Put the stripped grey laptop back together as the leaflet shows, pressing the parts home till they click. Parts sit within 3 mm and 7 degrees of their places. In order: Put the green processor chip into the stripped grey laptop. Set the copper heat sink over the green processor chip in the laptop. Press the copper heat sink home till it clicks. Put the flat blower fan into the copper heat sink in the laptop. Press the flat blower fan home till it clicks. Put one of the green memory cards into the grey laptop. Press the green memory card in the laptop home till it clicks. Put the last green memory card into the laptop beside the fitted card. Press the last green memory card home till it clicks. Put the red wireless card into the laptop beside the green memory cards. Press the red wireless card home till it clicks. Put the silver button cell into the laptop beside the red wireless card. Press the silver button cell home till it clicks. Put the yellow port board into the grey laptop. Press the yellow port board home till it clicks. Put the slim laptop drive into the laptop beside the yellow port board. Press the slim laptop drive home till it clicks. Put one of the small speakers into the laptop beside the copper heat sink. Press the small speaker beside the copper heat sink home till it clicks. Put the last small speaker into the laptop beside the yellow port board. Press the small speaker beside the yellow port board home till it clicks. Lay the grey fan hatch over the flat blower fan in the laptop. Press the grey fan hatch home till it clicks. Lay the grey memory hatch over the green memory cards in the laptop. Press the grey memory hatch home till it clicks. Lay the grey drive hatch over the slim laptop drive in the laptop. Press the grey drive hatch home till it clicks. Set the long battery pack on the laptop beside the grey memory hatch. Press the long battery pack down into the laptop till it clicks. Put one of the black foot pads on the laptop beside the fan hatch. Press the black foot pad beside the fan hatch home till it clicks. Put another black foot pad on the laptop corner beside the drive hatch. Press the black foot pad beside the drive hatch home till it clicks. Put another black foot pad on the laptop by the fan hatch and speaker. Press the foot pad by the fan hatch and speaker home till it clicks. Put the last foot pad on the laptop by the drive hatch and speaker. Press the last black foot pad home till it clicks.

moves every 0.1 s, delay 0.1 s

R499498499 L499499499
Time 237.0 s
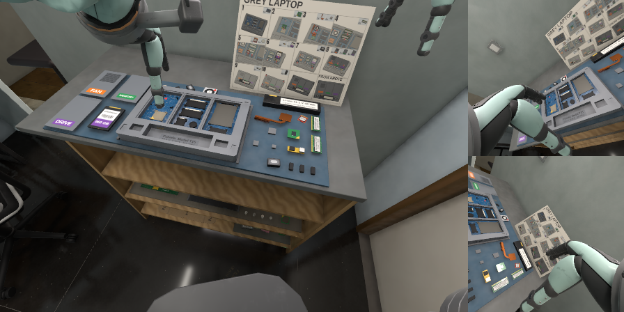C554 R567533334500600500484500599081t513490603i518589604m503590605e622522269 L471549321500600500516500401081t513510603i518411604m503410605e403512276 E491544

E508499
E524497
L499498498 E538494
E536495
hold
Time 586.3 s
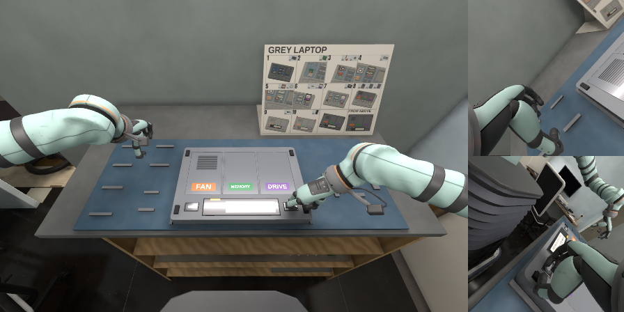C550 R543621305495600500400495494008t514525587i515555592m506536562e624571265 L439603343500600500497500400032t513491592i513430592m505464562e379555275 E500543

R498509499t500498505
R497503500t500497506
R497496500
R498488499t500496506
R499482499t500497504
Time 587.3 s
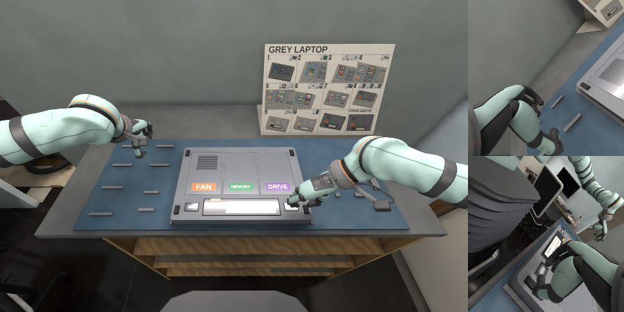C550 R542616305494600500400494494010t514524591i515555592m506536562e625568264 L439603343500600500497500400032t513491592i513430592m505464562e379554274 E500543

hold
R500499499
R501499499
hold
hold
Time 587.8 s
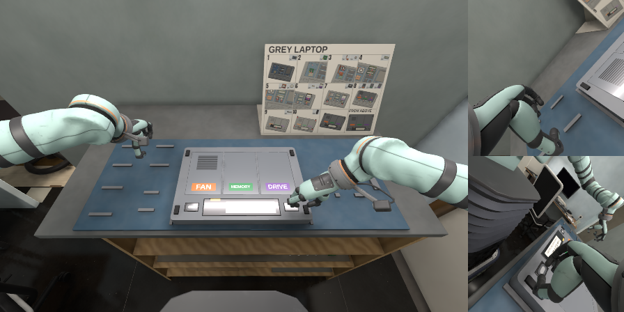C550 R543616305494600500400494494009t514524591i515555592m506536562e625568264 L439603343500600500497500400032t513491592i513430592m505464562e379554274 E500543

hold
Re498506500
Re496516498
Re494524496
Rt500498500i500502500e493526495 Lt500501501i500498502
R500496499t499492500i499508500e494516498 L500495499t500505505i500494507
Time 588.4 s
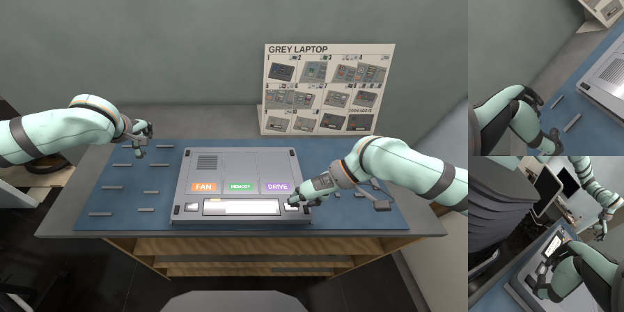C550 R543616305494600500400494494009t514524591i515555592m506536562e624574263 L439603343500600500497500400032t513491592i513430592m505464562e379554274 E500543

R500492499t498487500i498513500e498503501 L500490499
R501483498t498483504i498516504e501492503 L497486495t500504504i500497504
R502476497500502500500t499486506i499514507 L492482491t500502502
R509472492500507499500 L482481481
R517470487500512499500 L471483470
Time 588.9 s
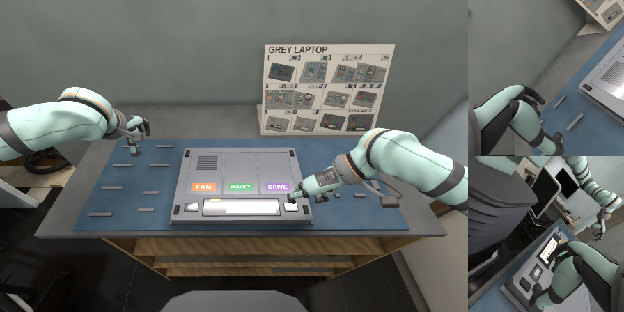C550 R543610304494600500400494495034t513507595i512572596m506536562e624574262 L438598341500600500497500400040t513496597i513424598m505464562e377551272 E500543

R520471483500515499500t500498501 L467482465
R521474483500516499500 L468482465
R521478484499516499500 L473486471
R521481485499515499500 L478491478
R520484486499514499500e504461463 L485495485
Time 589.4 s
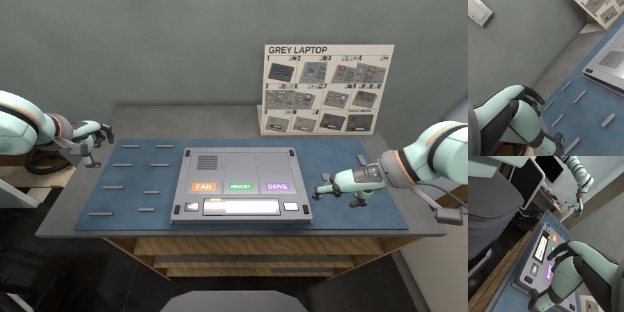C550 R554595297497600501403497523041t513503597i513576599m506536562e634553246 L422589325500600501497501400040t513497598i513425598m505464562e369535249 E500543

R518486486499514498500e502488467 L491498491
R516489487499512499500e502509472 L496499496
R515493489500510499500
R511496492500507499500
R506497496499504499500
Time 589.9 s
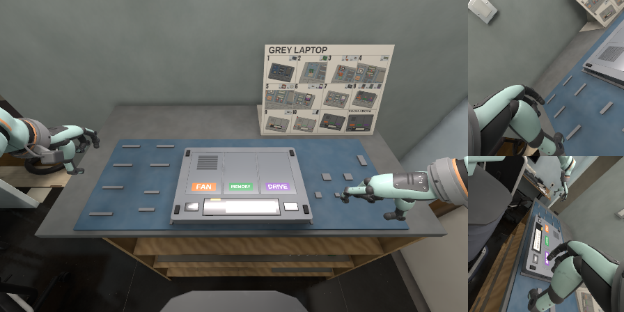C550 R563589290499600501411499546041t513503597i513576599m506536562e635548228 L417588321500600500497500400040t513497598i513425598m505464562e369530242 E500543

R502498498
hold
R500499499
hold
hold
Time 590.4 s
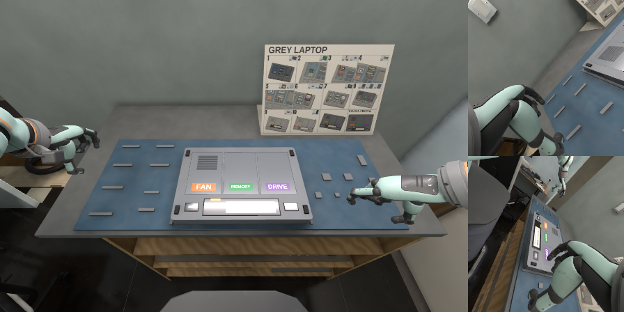C550 R565588289500600500413500549041t513503597i513576599m506536562e636549226 L417588321500600500497500400040t513497598i513425598m505464562e369530242 E500543

hold
hold
hold
hold
hold
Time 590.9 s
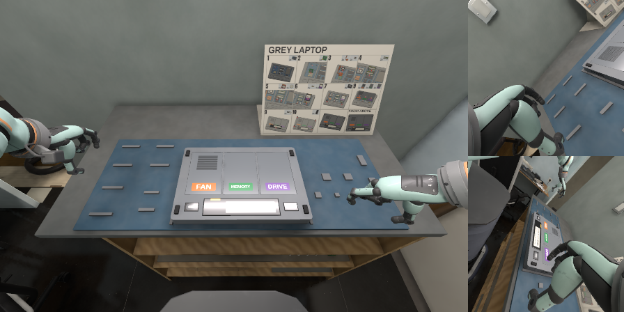C550 R565588289500600500413500549041t513503597i513576599m506536562e635549226 L417588321500600500497500400040t513497598i513425598m505464562e369530242 E500543

done
